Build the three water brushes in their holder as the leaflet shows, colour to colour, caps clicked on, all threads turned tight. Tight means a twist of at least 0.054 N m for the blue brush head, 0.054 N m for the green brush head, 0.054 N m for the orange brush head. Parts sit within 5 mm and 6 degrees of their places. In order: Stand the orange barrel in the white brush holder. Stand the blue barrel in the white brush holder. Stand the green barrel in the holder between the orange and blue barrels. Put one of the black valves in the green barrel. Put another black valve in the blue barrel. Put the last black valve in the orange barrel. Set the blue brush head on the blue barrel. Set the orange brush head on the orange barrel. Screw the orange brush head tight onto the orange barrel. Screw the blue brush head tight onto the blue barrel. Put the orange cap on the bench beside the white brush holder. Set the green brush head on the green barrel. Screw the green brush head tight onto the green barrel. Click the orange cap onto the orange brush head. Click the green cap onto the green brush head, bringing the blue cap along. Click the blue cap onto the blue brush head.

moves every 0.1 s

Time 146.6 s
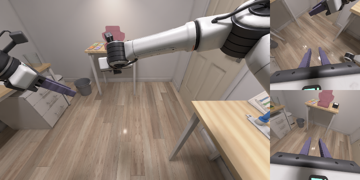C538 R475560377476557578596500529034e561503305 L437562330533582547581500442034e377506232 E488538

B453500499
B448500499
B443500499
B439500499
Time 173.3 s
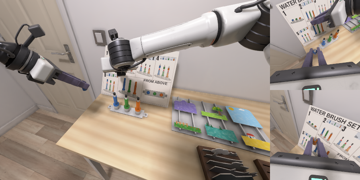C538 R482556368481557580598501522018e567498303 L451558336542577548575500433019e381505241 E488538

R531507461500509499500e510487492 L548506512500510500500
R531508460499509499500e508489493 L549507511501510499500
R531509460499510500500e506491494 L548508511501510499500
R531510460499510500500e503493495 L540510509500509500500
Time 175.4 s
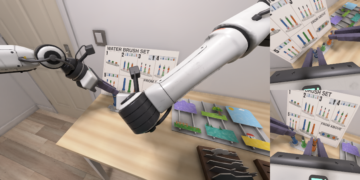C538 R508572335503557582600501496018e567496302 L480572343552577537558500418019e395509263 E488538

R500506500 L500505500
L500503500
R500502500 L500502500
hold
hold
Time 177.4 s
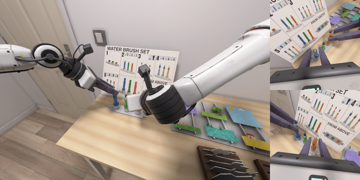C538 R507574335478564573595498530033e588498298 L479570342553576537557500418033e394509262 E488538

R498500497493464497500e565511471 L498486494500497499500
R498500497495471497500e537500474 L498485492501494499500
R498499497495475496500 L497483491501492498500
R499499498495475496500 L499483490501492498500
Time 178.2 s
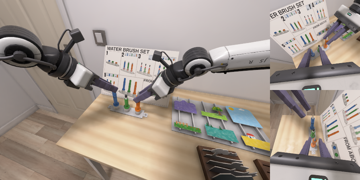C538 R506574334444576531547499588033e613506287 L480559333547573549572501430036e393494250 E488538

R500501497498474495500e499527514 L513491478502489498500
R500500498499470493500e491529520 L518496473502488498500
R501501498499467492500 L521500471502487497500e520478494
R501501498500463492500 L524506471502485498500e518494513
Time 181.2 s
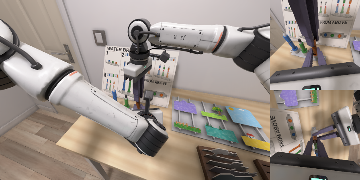C538 R507575333500600499447499415019e578513308 L507588334492554584600500509018e452506282 E488538

hold
R499500500501500500493
R500502500500500500504
R500503500500504500500
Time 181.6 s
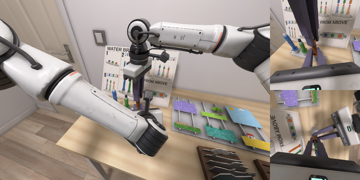C538 R507575333500600500447500416018e578513308 L507588334492554584600500509018e452506282 E488538

R500504500500525500500
R500504500500547500500e500494498
R500504500500557500500e499491497
R500504500500559500500e499492497
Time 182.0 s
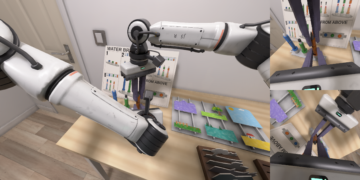C538 R507575333500600500414500449019e578510307 L507588334492554584600500509018e452506282 E488538

R500504500500560500500e499493498
R500504500500560500500e498492498
R500504500500560499500e498492497
R500504500500560500500e498492497
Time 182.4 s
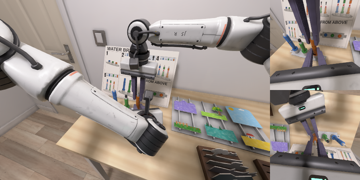C538 R507575333500600500410500545019e577507306 L507588334492554584600500509018e452506282 E488538

R500504500500560500500e498491496
R500504500500560500500e497490496
R500504500499560500500e497491496
R500504500499560500500
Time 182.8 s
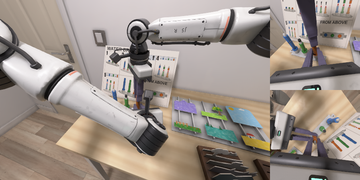C538 R507575333500600500468500595019e576502304 L507588334492554584600500509018e452506282 E488538

R500504500500560500500
R500504500500560500500
R500504500500560500500e495487494
R500504500500560500500e494486493
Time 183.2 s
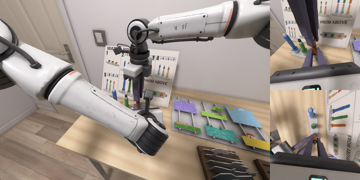C538 R507574333500600500554500584019e575497302 L507588334492554584600500509018e452506282 E488538

R500504499499560500500e494487494
R500504499499560500500
R500504499500560500500
R500504499500560499500
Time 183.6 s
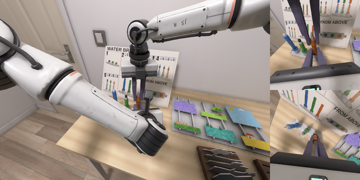C538 R507575333500600500599500511019e572492299 L507588334492554584600500509018e452506282 E488538

R500503500499560500500e493493495
R500504500499560500500e496495496
R500503500500560500500e498499499
R500503499500560500500e498499500
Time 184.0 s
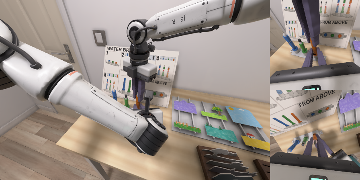C538 R507575333500600500563500422019e570489297 L507588334492554584600500509018e452506282 E488538

R500503500500559500500e499500500
R500503500500555500500
R500503500499535500500
hold
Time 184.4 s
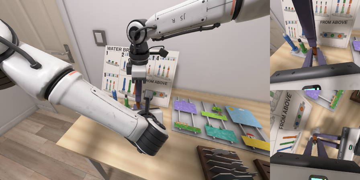C538 R507575333500600500495500400019e569487296 L507588334492554584600500509018e452506282 E488538

R500503500500502500500
hold
hold
R500500500
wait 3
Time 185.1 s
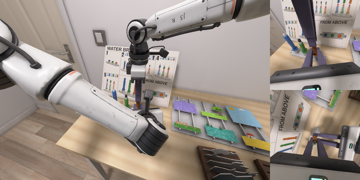C538 R507575333500600500493500400019e569487295 L507588334492554584600500509018e452506282 E488538

R499502500500502500510
R499503500500504500508
R499503500500501500500
R500503500500493500500
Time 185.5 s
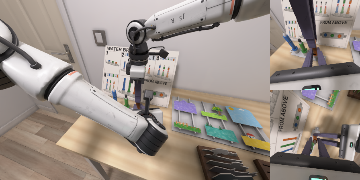C538 R507575333501600500490500400029e569487296 L507588334493554584600500509018e452506282 E488538

R500501500500473500500
R500499500499454501500
R500499500499445501500
R501498500500442500500
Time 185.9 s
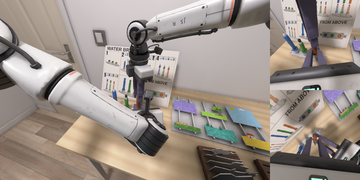C538 R507575333500600499547499412027e572492298 L507588334492554584600500509018e452506282 E488538

R500498500500442500500
R500499500500442500500
R500500501500442500500e505510505
R500500500500443500500
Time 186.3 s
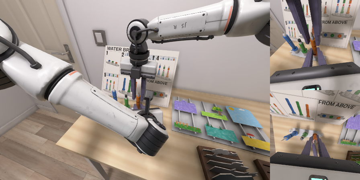C538 R507575333500600500598499480027e574497302 L507588334492554584600500509018e452506282 E488538

R500499500500443500500
R500500500500442501500
R500500500500442501500
R500501500500442500500e502509504
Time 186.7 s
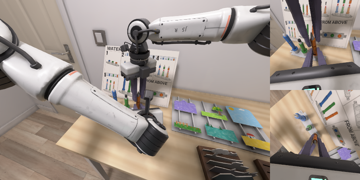C538 R507574333500600500585500553027e577503304 L507588334492554584600500509018e452506282 E488538

R500501500500442500500
R500500500500442500500
R500500500500443500500
R500500500500443500500e500507503
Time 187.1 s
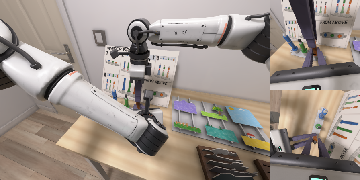C538 R507575333500600500514500599027e577507306 L507588334492554584600500509018e452506282 E488538

R500500500500442500500
R500500499499442500500
R500500500500442500500
R499500500500442500500e500506502
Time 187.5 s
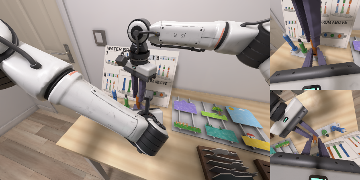C538 R507575333500600500425500567027e578511307 L507588334492554584600500509018e452506282 E488538

R500500500500442500500
R500500500500442500500
R500501500500443500500
R500500500500443500486
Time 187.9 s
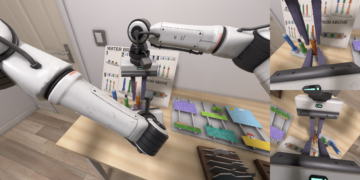C538 R507575333500600500401500486027e578514308 L507588334492554584600500509018e452506282 E488538

R500500500500443500500e500504501
R500500500500447500500
R500500500500467500500
R500500500500491500500
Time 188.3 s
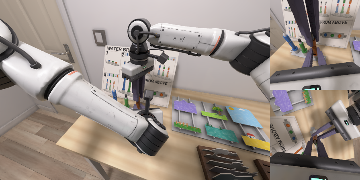C538 R507574333500600500434500425019e578516309 L507588334492554584600500509018e452506282 E488538

R500500500500522500500
R500500500500547500500
R500500500500557500493e499491498
R500501500500559499504
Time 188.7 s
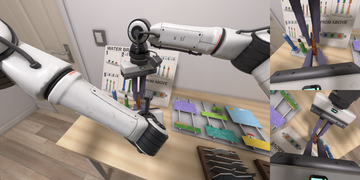C538 R507574333500600500408500461019e578514308 L507588334492554584600500509018e452506282 E488538

R500500500500559499500
R500500500500559500500
R500500500500559500500e500491497
R500500500500560500500
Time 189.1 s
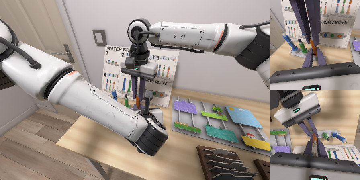C538 R507575333500600500417500556019e578511307 L507588334493554584600500509018e452506282 E488538

R500500500500560500500
R500500500500559500500
R500500500500559500500e497489496
R500500499500559500500
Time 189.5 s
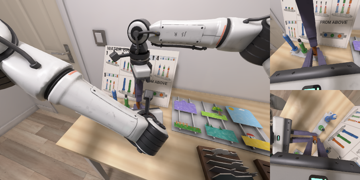C538 R507575333500600500492500600019e577507306 L507588334492554584600500509018e452506282 E488538

R500500500500559500500
R500500500499559500500
R500500500499560500500e497489496
R500500500500560500500
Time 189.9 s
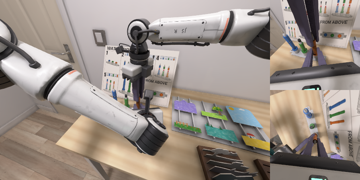C538 R507575333500600500573500569019e576503304 L507588334492555583600500509018e452506282 E488538

R499500500500559500500
R500500500500559500500
R500500500500559500500e495486493
R500500500500559500500
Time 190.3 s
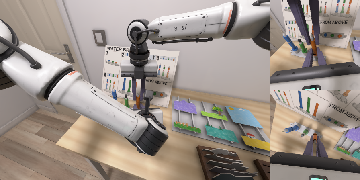C538 R507575333500600500600500497019e575498302 L507588334492554584600500509018e452506282 E488538

R500500500500559500500
R500500500500559500500
R500500500500559500500
R500500500500558500500
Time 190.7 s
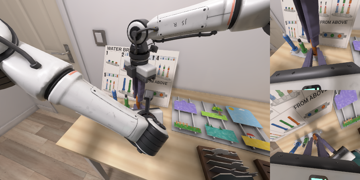C538 R507575333500600500552500414019e573492299 L507588334492554584600500509018e452506282 E488538

R500500500500552500500e490486491
R500500500500542500510
R500500500500526500508
R500500500500512500500
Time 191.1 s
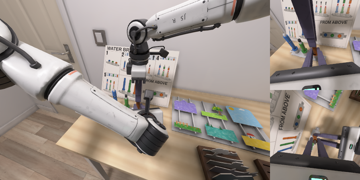C538 R507575333500600500492500400029e570487296 L507587334492554584600500509018e452506282 E488538

hold
hold
hold
hold
hold
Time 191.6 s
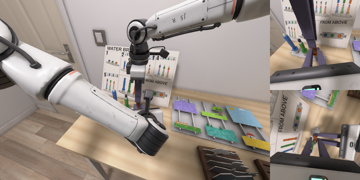C538 R507575333500600500489500401027e569487296 L507587334492554584600500509018e452506282 E488538

R500500500500476500500
R500500500500451500500
R500500500500442500500
R500500500500442500500
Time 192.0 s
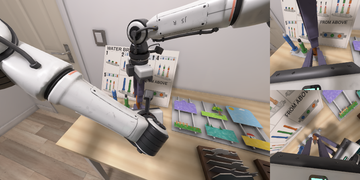C538 R507575333500600500545500411027e572492298 L507587334492554584600500509018e452506282 E488538

R500500500500442500500
R500500500500442500500
R500500500500442500500e504510506
R500500500500442500500
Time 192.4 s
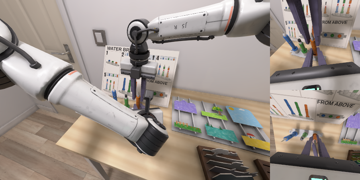C538 R507575333500600500597500477027e575497302 L507588334492554584600500509018e452506282 E488538

R500500500500442500500
R500501500500441500500
R500500500500441500500
R499500500500442500500e502509504
